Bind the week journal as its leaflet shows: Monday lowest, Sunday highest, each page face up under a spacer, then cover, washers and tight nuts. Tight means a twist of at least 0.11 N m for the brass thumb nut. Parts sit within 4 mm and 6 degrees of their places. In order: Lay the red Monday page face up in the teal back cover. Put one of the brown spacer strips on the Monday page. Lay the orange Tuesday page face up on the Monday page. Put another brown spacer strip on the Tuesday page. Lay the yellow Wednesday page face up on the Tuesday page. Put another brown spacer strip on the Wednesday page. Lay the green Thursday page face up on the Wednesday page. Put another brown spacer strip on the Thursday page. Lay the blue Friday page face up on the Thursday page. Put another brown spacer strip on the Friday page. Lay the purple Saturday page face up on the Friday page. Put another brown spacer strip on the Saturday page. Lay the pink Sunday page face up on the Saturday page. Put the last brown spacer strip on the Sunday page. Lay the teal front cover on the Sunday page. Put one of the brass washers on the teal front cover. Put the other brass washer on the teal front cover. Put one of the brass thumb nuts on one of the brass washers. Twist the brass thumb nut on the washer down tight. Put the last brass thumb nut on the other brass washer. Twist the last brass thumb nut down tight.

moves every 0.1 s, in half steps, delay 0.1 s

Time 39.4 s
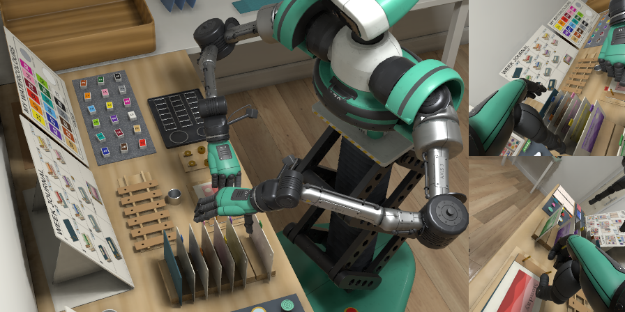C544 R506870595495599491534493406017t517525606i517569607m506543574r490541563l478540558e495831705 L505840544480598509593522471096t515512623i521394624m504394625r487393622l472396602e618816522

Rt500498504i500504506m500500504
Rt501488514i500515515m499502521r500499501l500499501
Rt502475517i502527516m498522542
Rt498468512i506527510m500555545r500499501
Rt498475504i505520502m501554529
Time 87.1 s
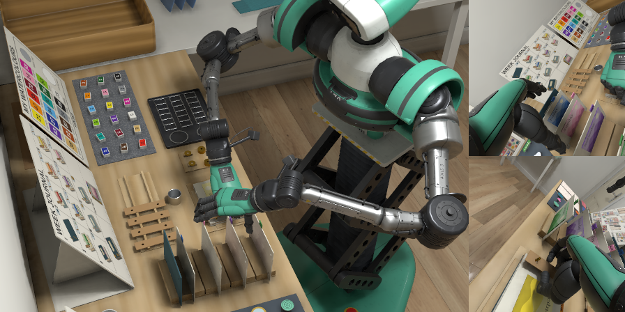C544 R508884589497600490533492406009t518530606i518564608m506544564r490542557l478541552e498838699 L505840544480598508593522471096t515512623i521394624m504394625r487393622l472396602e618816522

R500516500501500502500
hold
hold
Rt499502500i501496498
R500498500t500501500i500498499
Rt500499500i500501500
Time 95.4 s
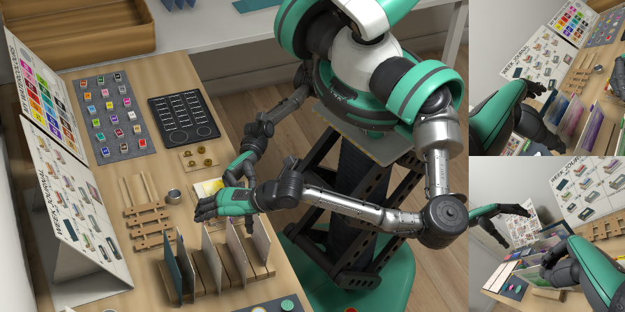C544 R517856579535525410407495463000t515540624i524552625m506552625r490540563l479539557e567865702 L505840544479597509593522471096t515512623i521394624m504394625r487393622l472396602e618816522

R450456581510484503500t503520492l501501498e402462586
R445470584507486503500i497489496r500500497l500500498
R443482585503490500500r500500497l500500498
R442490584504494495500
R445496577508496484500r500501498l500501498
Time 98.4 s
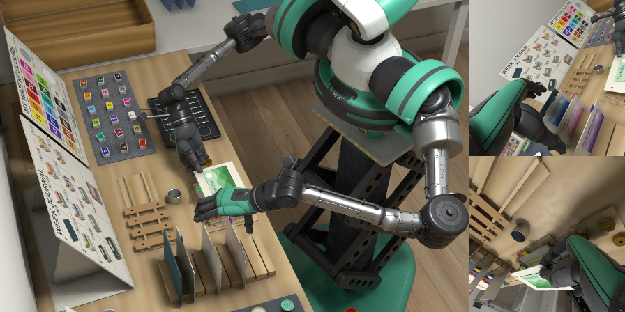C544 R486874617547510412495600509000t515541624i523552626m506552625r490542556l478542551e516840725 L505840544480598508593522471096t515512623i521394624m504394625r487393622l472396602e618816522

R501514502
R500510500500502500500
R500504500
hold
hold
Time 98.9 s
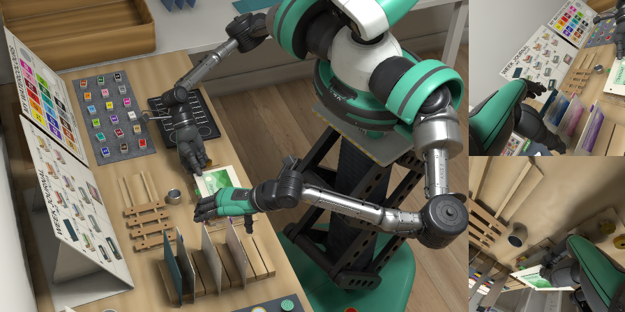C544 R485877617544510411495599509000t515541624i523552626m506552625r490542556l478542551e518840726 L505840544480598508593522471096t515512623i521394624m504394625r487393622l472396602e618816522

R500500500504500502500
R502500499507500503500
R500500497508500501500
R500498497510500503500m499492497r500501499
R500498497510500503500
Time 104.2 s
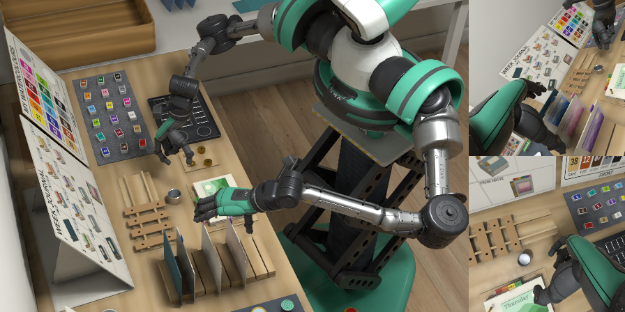C544 R472866616532584457420548535036t516510618i516579612m506544574r490541566l479539560e497830709 L505840544480598508593522471096t515512623i521394624m504394625r487393622l472396602e618816522

R482488478494442544500t501511492i501490498
R482488478494442544500t502510497i501495500
R482494478495440541500t501507499
R480498480496438535500t500501499i500498499r500500499l500500499
R480502480496436532500t499497500i500498500r500499500
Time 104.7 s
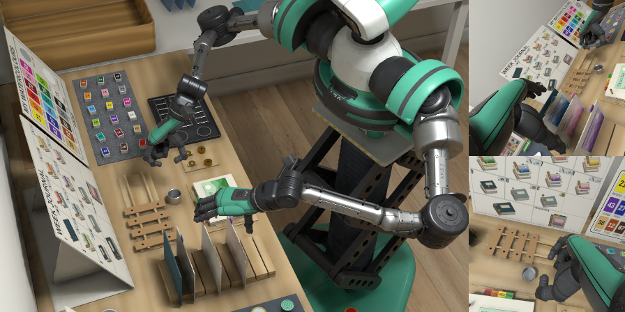C544 R466864611518593469402513482017t517524606i517570608m506544574r490541566l479539560e497826714 L505840544479598508593522471096t515512623i521394624m504394625r487393622l472396602e618816522

R480506480498434528500t500499500i500498500
R482512478500432524500t501503500e495484504
R480514480501432522500
R480518480503430518500t500502499i500497499
R480520480503430515500t500505498i501493497m500500498r500501498l500501498
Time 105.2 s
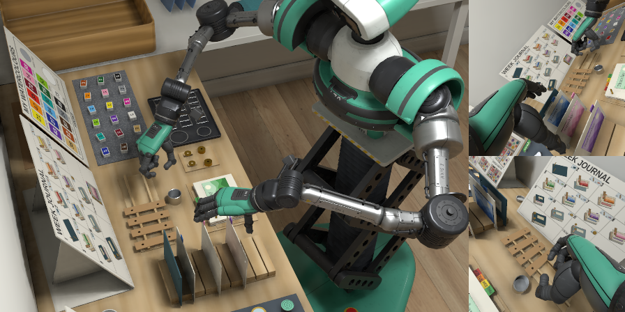C544 R460866606511597480432493427015t517525606i517568608m506544574r490540566l479539559e496823715 L505839544479598508593522471096t515512623i521394624m504394625r487393622l472396602e618815522

R479520478503430515500t499500500i500499500m501500500r500501500l500500501
R481520477505428516500t500501501i500502501m500500501l500500501
R484520477505428516500r500500501
R483520480505430516500
R483522480505430516500
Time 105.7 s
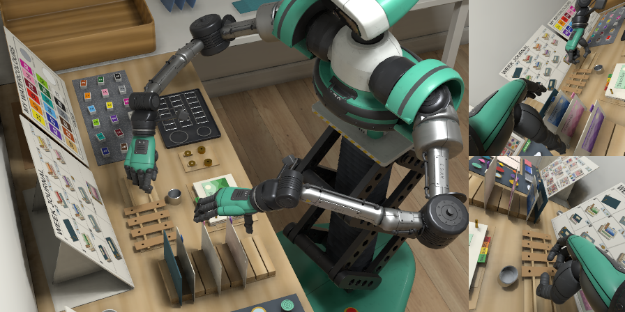C544 R455872600507599491492491401013t517527606i518567608m506543574r490540566l479539560e492826703 L505840544480598508593522471096t515512623i521394624m504394625r487393622l472396602e618815522

R486524481505436516500
R491534487503458510500
R496540495502480506500
R500528500
hold
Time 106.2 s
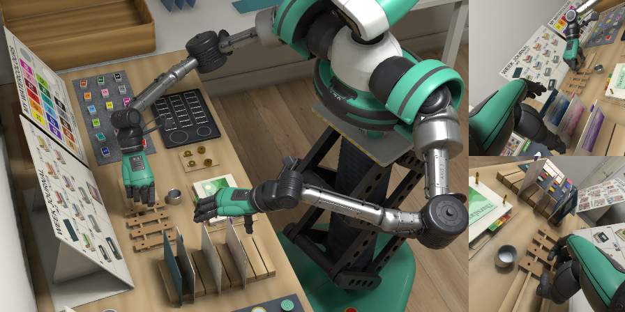C544 R452881597500600496532496405013t517527606i518567608m506543574r490540566l479539560e490830688 L505840544480598508593522471096t515512623i521394624m504394625r487393622l472396602e618815522

hold
hold
R500516500
R500532500
R500534500
R500524500
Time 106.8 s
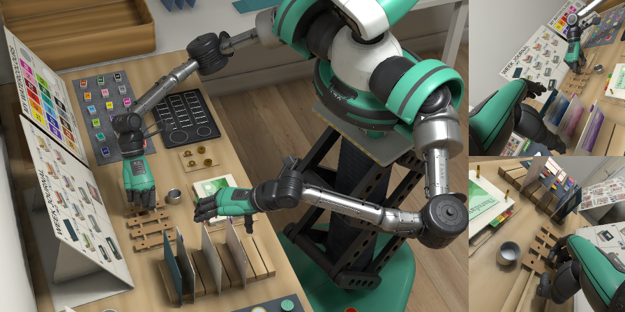C544 R452885597499600496532496405013t517527606i518567608m506543574r490540566l479539560e491831687 L505840544480598508593522471096t515512623i521394624m504394625r487393622l472396602e618815522

R502512499
hold
hold
Rt500503500i500497500
Rt500505500i500495500
Ri500495500
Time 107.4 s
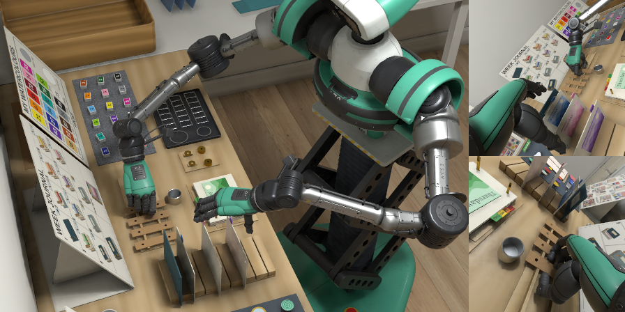C544 R452888597499600495531496405013t517527606i518567608m506543574r490540566l479539560e492833686 L505840544480598508593522471096t515512623i521394624m504394625r487393622l472396602e618815522

Ri500495500
Rt500500499i500498499
Rt501502498i501496497m500500497r500500497l500500498
Rl501500497
Rt501505498i501495498m500500497
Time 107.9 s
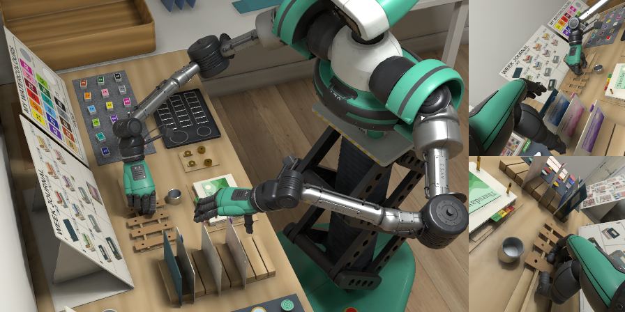C544 R452888597499600495531496405009t517529607i518564608m506543573r490540565l479539559e492833686 L505840544480598508593522471096t515512623i521394624m504394625r487393622l472396602e618815522

R500496500m500500497r500500497l501501497
R503480500t500504498m500500497
R510460500m500500497r500500497l500500498
R534446495m500500497r500500497l500500498
R560442491
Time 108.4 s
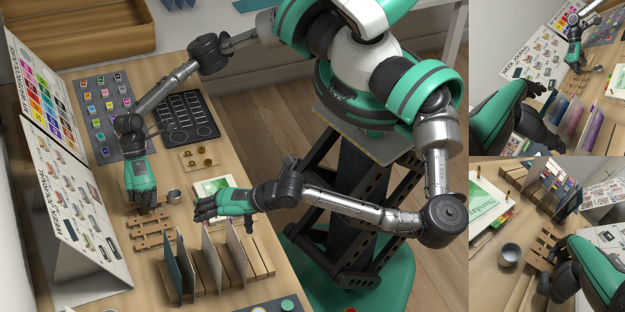C544 R453882597499600495531496405009t518529607i518564608m506543568r491540561l479540555e491831688 L505840544480598509593522471096t515512623i521394624m504394625r487393622l472396602e618815522

R585458488m500500497r499501498l500501498e501490539
R599478487e503496535
R605492485e507502527
R605496485m500501499r500501499l500501499
R607498487
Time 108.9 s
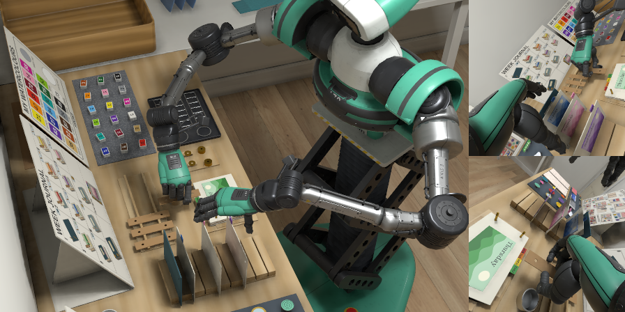C544 R478875593499600496531496405009t518529607i518564608m506544565r490541558l478541553e492830697 L505839544479598509593522471096t515512623i521394624m504394625r487393622l472396602e618816522

R604498487
R599500487499498498500
R588504488
R565514490
R541518495
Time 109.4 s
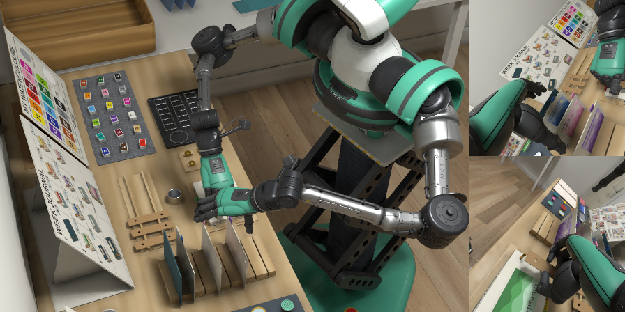C544 R504876590500600495532496405010t518529607i518564608m506544564r490542558l478541552e494833698 L505840544480598509593522471096t515512623i521394624m504394625r487393622l472396602e618816522

R520512498
hold
hold
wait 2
R498506501498500501500
R498512501497500502500
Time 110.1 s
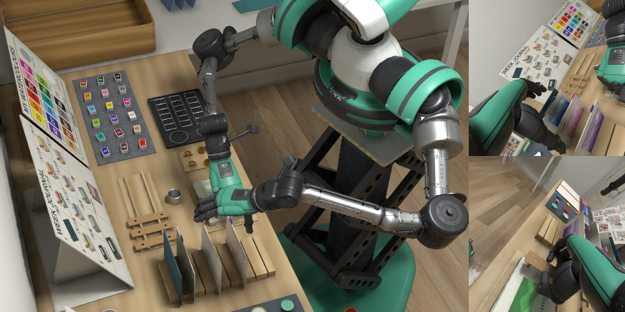C544 R508878589500600495532495405010t518529607i518564608m506544564r490542558l478541552e495835697 L505840544480598508593522471096t515512623i521394624m504394625r487393622l472396602e618816522

R500514500
R500510500
hold
hold
R502500499
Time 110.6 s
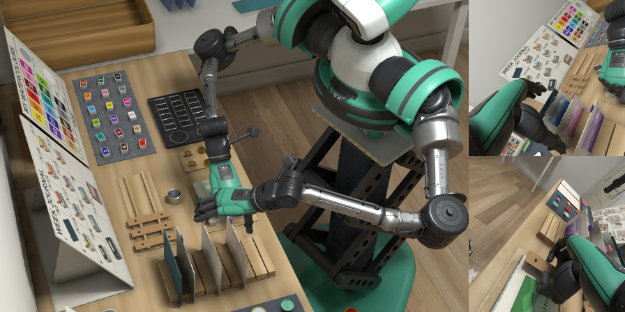C544 R507881589499600494532494406010t518529607i518564608m506544564r490542558l478541552e496836698 L505840544480598508593522471096t515512623i521394624m504394625r487393622l472396602e618816522

hold
R500502500
R500510500
R500518500
R502522499500498500500
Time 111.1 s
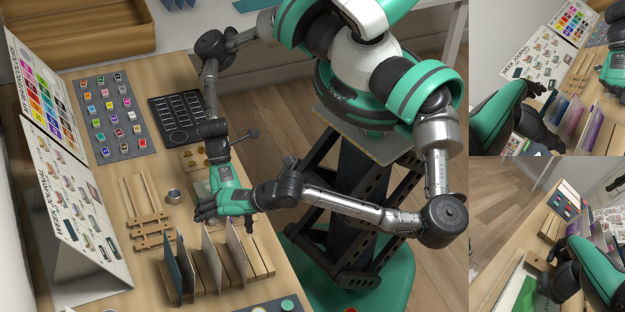C544 R507882589499600494532495406010t518529607i518564608m506544564r490542558l478541552e496836698 L505840544480598508593522471096t515512623i521394624m504394625r487393622l472396602e618816522

R502522499
R500514500502500499500
hold
hold
R500498500t499502499i500497499
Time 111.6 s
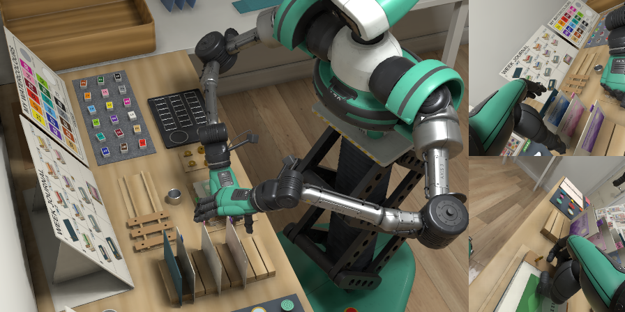C544 R508886589500600495533495406010t518529606i518564608m506544564r490542558l478541552e497837697 L505840544480598508593522471096t515512623i521394624m504394625r487393622l472396602e618816522

Rt500499500i500499500
R500496500i500501500
R500492500t500498500i500502500
R500476500t500497500i500503500
R501456502t499496500i499505500m500499504r500500503l500500502
R497438510m500499507r500500504l500500503
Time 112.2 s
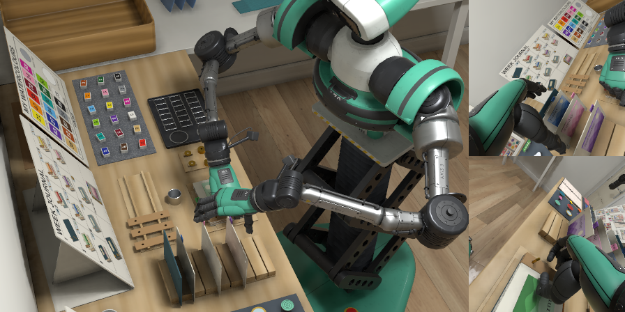C544 R508882589499600494533495406013t518527606i518566608m506544564r490542558l478541552e496837697 L505840544480598508593522471096t515512623i521394624m504394625r487393622l472396602e618816522

R492428520m500499507r500499503l500498505
R490438527i500501499m500500506r500500502l500499503
R491456529r500500502
R494476519r500500502l500500502
Rr500500502
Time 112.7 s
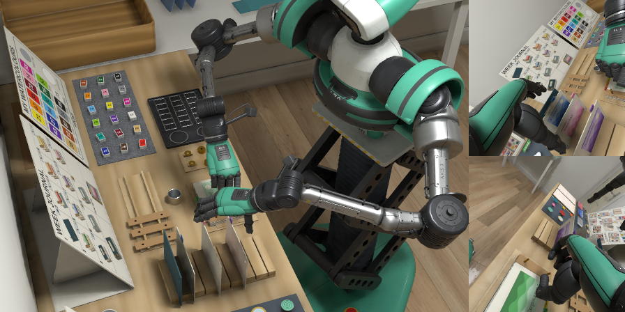C544 R506868594499600494533495406017t517524606i517569608m506543573r490541562l478540557e494830702 L505840544479598509593522471096t515512623i521394624m504394625r487393622l472396602e618816522

Rm500500501r500500502
Rr500500502l501500501
Ri500500501
R500500500t501498504i500504506m500500504r500499501
Rt501489513i501515515m499502520r500499501
Rt501476517i502527516m499523542l500499500
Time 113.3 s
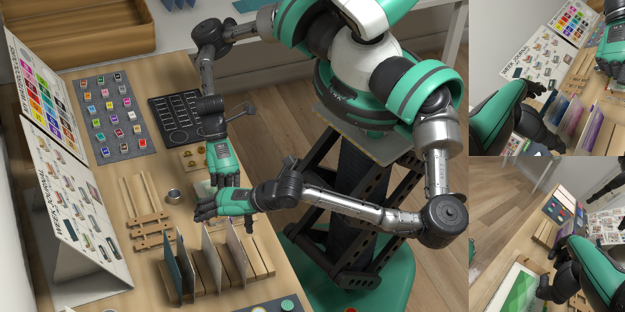C544 R506867595499600495533495406018t517524607i517571609m506543575r490541565l479540559e493830703 L505840544480598508593522471096t515512623i521394624m504394625r487393622l472396602e618816522

Rt498470512i506527510m500555545
Rt500474504i506520502m501554529l500499501
Rt498486500i504507500m501537510
Ri502504499m501518500
Rt498498500
